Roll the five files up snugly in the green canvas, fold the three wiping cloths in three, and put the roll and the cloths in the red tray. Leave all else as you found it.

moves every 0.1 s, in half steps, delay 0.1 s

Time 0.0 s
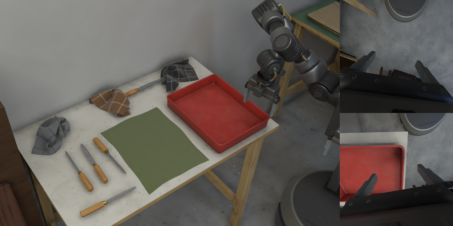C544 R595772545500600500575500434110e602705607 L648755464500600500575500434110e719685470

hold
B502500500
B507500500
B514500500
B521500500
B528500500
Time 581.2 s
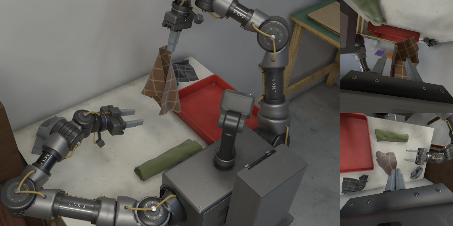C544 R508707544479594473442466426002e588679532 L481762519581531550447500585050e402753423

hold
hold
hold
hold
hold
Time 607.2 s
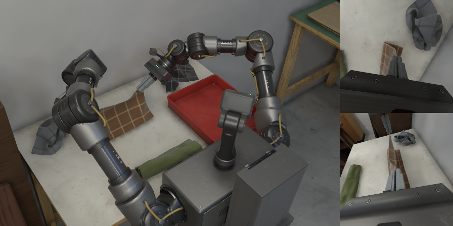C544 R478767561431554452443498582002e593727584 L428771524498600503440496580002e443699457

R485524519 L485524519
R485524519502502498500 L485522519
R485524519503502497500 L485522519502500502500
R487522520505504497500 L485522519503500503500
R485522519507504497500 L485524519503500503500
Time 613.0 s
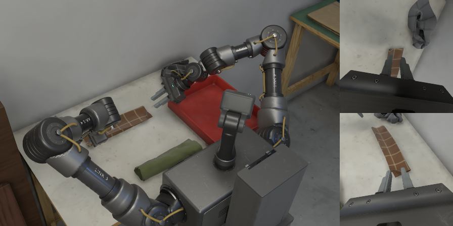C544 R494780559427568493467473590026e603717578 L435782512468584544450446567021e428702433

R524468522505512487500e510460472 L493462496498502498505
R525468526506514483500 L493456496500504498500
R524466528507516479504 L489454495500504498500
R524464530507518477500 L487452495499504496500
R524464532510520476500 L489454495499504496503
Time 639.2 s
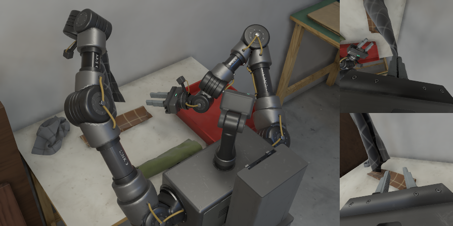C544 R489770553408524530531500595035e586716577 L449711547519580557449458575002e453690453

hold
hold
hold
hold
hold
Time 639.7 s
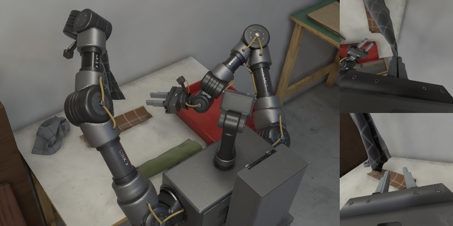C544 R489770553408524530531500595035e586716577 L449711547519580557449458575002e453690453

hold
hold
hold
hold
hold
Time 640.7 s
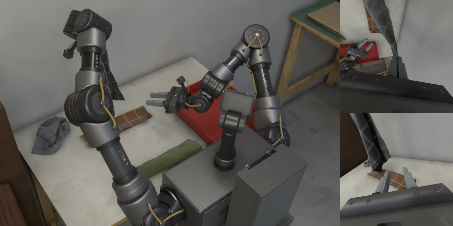C544 R489770553408524530531500595035e586716577 L449711547519580557449458575002e453690453

hold
hold
hold
hold
hold
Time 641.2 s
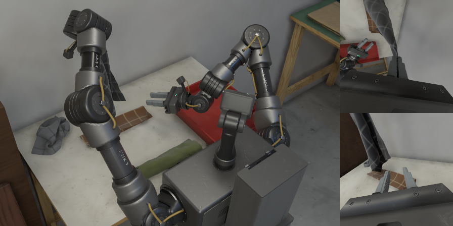C544 R489770553408524530531500595035e586716577 L449711547519580557449458575002e453690453

hold
hold
hold
hold
hold
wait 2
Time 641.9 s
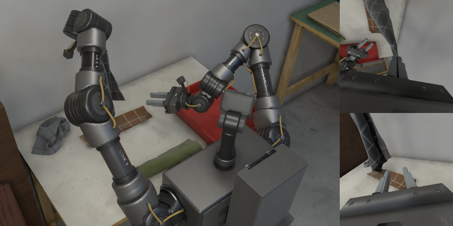C544 R489770553408524530531500595035e586716577 L449711547519580557449458575002e453690453

R493496496500502500500
R481494492502504502500
R469490485503504505500
R458492485503504505500
R452492487501506504500
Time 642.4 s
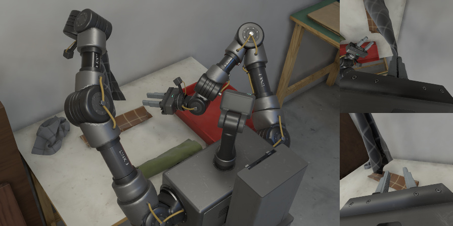C544 R485769551408522532532500595035e579711572 L449711547519580557449458575002e453690453

R451494491501506504500
R448496493
R449500499500502502503
R454504506e474520505
R459506509e483526513
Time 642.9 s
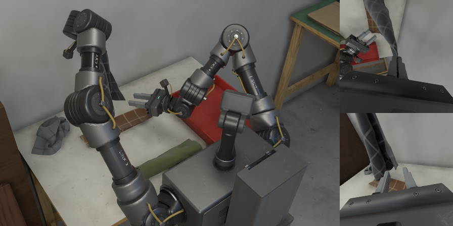C544 R471768549408519535536501593038e564706562 L449711547519580557449458575002e453689453

R463508510502500500495
R467506509500500500494
R473506510
R477504509
R484502507
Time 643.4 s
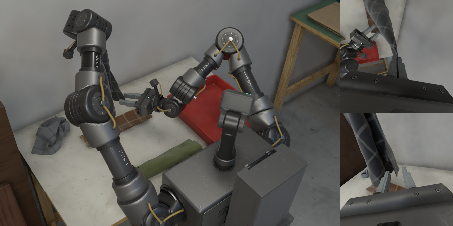C544 R462770552408519535536501593032e561713566 L449711547519580557449458575002e453690453

R489502504
R493502503
hold
hold
hold
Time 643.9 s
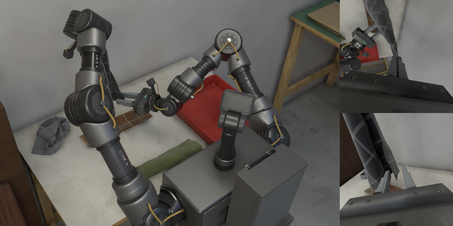C544 R460770553408519535536500593032e560715568 L449711547519580557449458575002e453690453

hold
R500500500500500500468
hold
hold
hold
hold
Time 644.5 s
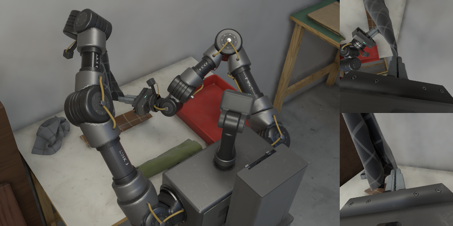C544 R460770553408519535536501593002e560716568 L449711547519580557449458575002e453690453

hold
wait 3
R502498500500496498500 L498500500501504504500
R503496503498492498500 L496500499501508513500
R505494505499488496500 L495500497504512519500
R507490506497484495500 L495502497505518526500
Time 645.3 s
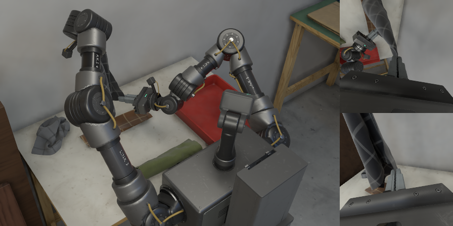C544 R460770553408521532533501594002e563717570 L448711547517580557454455577002e453689453

R505486505497482495500 L489502495506520530500
R505484505497480495500 L487504495505522532500
R506486508497480493500 L488502497506522530500
R506486508499480494500 L489502495504522530500
R507486506499480494500 L489504495503524531500
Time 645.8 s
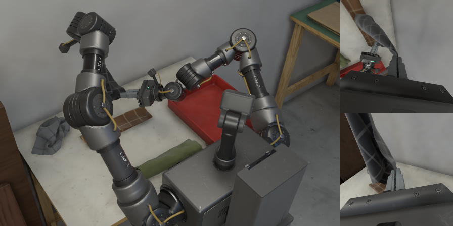C544 R462767555405526517518501598002e576721578 L446711546507581559482443580002e454687448

R507486506499482494500 L489506495503526531500
R506484508498484491500e530492503 L489504495502526529500
R505484507500484492500e527488498 L487504493502524529500
R506484508500484490500 L487504493500526529500
R509486506500484490500 L487504493500526527500
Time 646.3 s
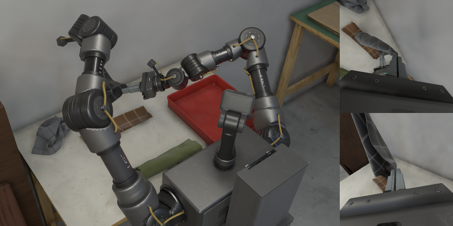C544 R463764557405532503503501600002e584721580 L443713544498580560516441579002e454686444

R506482508500486490500 L489504493498526526500
R506484508502488492500 L489506493496526526500e500496498
R506482508502488490500 L490506492494528527500e505498503
R508482508502490490500 L487506493492528527500e505498505
R508482508503490488500 L488506491490528524500e507498506
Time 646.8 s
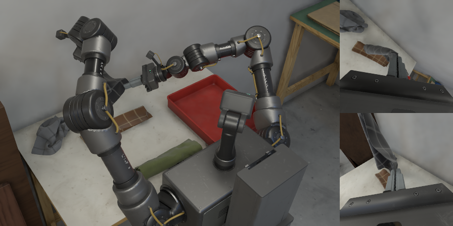C544 R465759559409541492492500600002e589719579 L440714543494581558547451573002e455685443

R507482506505490489500 L490506492490528524500e506500510
R506482508505490489500 L490508490490528524500e506502510
R506480508505492489500 L488508491490528524500e508502510
R508478508505492487500 L488508491488528524500e508500510
R509480506507492485500 L490508492488528524500e510498508
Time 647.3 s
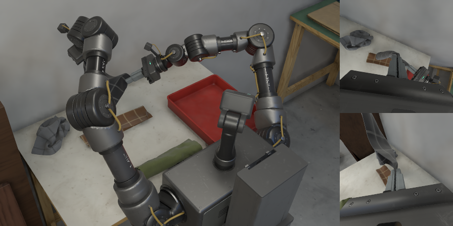C544 R467754561414550487484498599002e590714576 L437716541490584553573470562002e456685445

R507480506507492485500 L490506492489528522500e509498506
R507480506507492487500 L488508491488528524500e509500506
R507478506507492487500 L488508491488528524500e509498506
R508480508509492486500 L490508492489528522500e507500504
R506480508511492486500 L490506492489528522500e505500505
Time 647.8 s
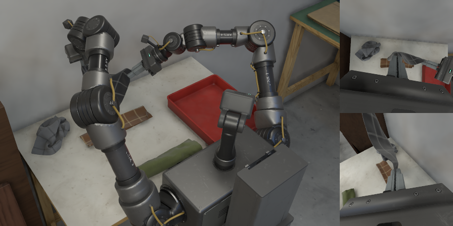C544 R469749562422560484476494597002e589708571 L434718538485587548590492543002e459684447

R507480506511494486500 L488508489489528522500
R505480505511494488500 L488510491489530522500
R507480506511494488500 L490510492489530520500
R507480506511496488500 L492508492489530520500e500502502
R505480505511496486500 L492508492489530520500
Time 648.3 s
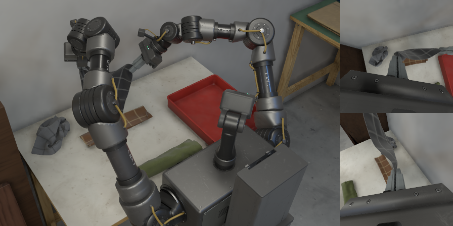C544 R471744564430570486470488595002e585701565 L431720536480588544598513518002e460684447

R505480507513496489500 L490510492489530520500
R503482505515496489500 L490510492487530520500
R505482507516498491500 L491510494490530518500e494502499
R505482507517498489500 L493510494490532518500e490504500
R502482509517498489500 L489512495490532518500e488504497
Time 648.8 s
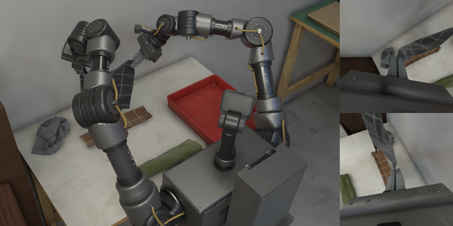C544 R472739566437578494466480592002e581695557 L429723535477588541595530489002e460684446

R501484506517498489500 L489512495489532520500e492502498
R503484507518498492500 L489512495489530520500e492502498
R505484507518498492500 L491512496490530518500
R502482509520500492500 L490512498490532518500
R500484508520500492500e482488471 L490512498490532518500e488504497
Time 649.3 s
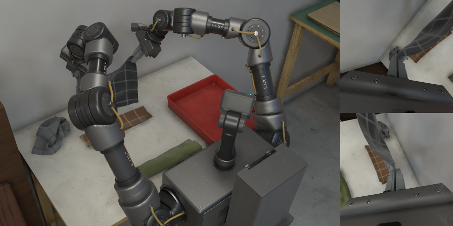C544 R473735568444583505462470587002e577689548 L426726534473588540581543461002e457685446

R500484508522500493500e481492477 L489512495490532518500e486506499
R500486508522500493500e480494479 L490514498490530516500
R500486508520500494500e481492475 L492514500490528516500
R501486506520500494500e485492476 L492510498491526514500e488506499
R501490504515500495500e487494483 L494506499493520511500e487508501
